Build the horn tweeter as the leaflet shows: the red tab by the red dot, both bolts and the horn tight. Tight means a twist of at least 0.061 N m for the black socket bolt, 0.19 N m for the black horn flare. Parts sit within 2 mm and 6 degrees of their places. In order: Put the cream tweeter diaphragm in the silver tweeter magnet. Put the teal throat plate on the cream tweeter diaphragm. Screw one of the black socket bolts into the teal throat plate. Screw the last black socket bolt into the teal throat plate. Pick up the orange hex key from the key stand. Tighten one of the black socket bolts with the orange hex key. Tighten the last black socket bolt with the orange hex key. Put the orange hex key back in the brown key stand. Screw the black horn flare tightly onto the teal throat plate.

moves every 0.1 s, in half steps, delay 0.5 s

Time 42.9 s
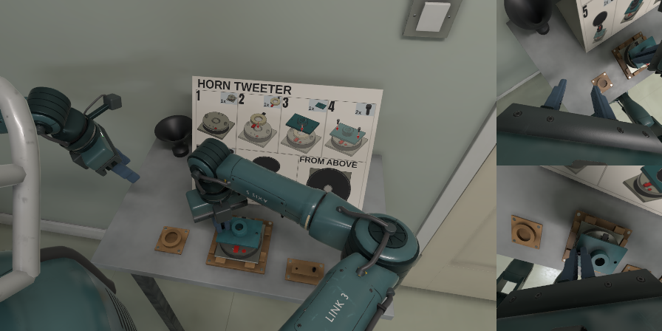C548 R473665353500600500599501514007e534611308 L426638373531593520555500416047e334600362

R502500500500624500500
R502500500498624500500
R502500500498618500514
R500500500500576500505
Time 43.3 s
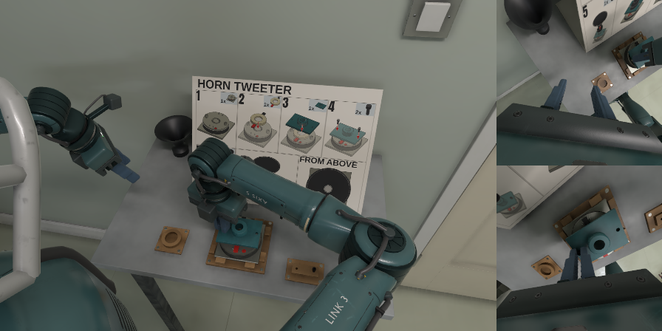C548 R473665353499600499572500431007e534614307 L426638373531593520555500416047e334600362

R498500500500530500500
hold
R500502500500490500500
R500500500500448500500
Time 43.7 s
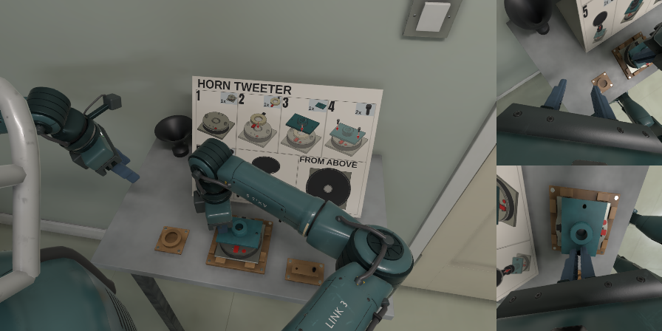C548 R473665353499600499491499400009e533617306 L426638373531593520555500416047e334600362

R500500500500404500500
R500500500500380500500
R500500500500376500500
R500500500502376500500
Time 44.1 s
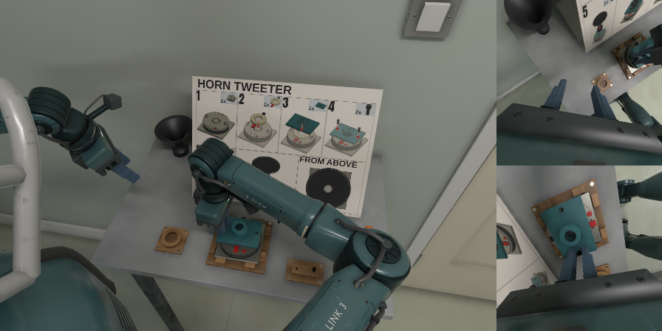C548 R473665353499600500469499405012e533618306 L426638373531593520555500416047e334600362

R500498500502374500500
R500500498500376500500
R500500500500376500500
R500500500502374500500
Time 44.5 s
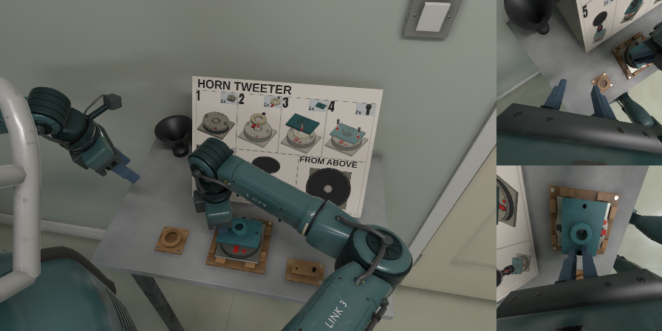C548 R473666353499600499535499406012e533615307 L426638373531593520555500416047e334600362

R500500500502376500500
R500500500500376500500
R500500500500376500500
R500500500500376500500
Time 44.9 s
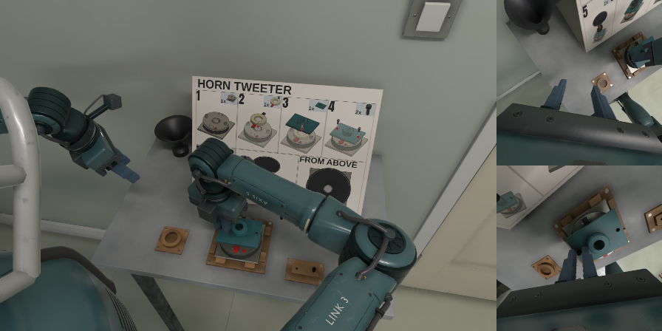C548 R473665353499600499595500469012e534612308 L426638373531593520555500416047e334600362

R500500500502376500500
R500498500500376500500
R500498500500376500500
R500500500500376500500
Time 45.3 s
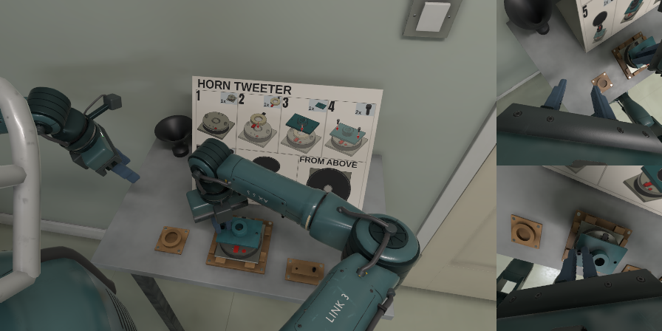C548 R473666353499600499584501555012e534609308 L426638373531593520555500416047e334600362

R500500500500374500500
R500500500500376500500
R500500500500376500500
R500500500500376500500
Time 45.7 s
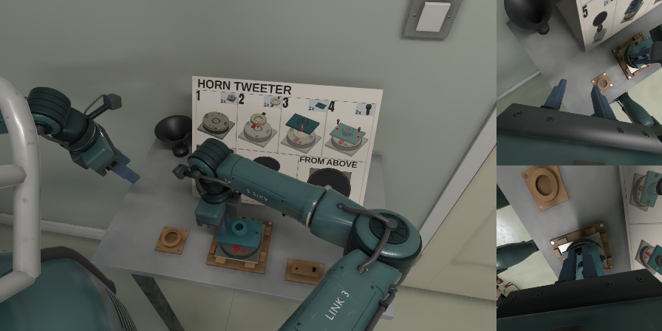C548 R473665353500600499510501600012e534607308 L426638373531593520555500416047e334600362

R500500500500376500500
R500500500500376500500
R500500500500374500500
R500500500500376500500
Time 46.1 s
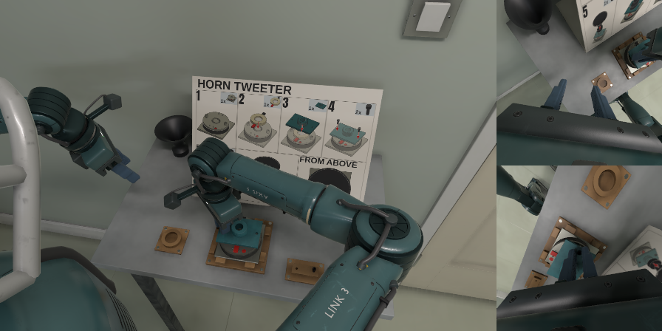C548 R473665353500600499428500569012e534605308 L426638373531593520555500416047e334600362

R500500500500384500488
R500500500500426500500
R500500500500470500500
Re500494500
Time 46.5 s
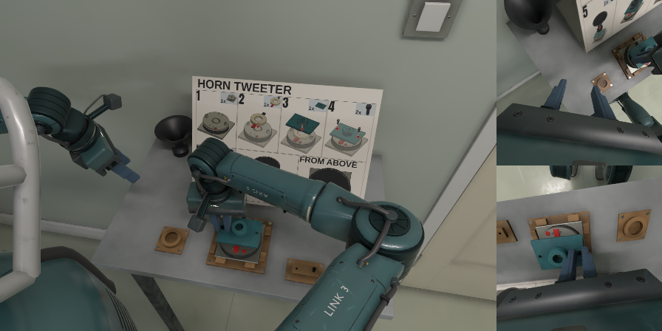C548 R474665353500600499401500486012e534604309 L426638373531593520555500416047e334600362

hold
hold
hold
hold
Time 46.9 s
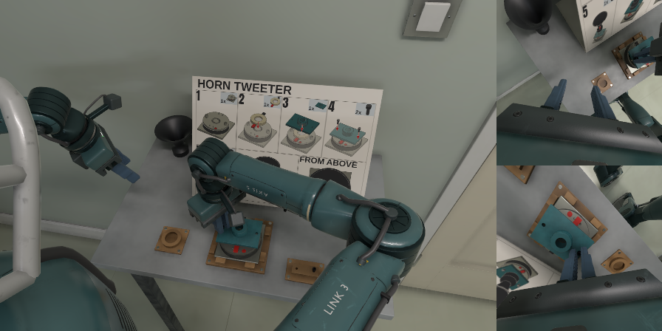C548 R473665353500600499430499428008e534603309 L426638373531593520555500416047e334600362

R500500500500550500500
R500500500500600500500
R500500500500622500500
R500500500500622500500
